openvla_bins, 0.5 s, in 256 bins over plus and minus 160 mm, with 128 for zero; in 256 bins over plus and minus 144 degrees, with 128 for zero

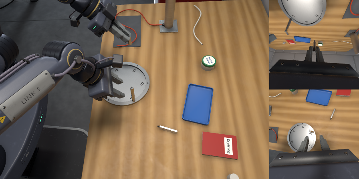R -46 -4 650, 47 29 83, 14 91 -40, 36. L -28 -174 707, 71 49 51, 20 -84 51, 10. Camera 1547, -7 -53 -85

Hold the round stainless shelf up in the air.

137 122 148 122 126 115 83 128 128 128 128 128 128 1
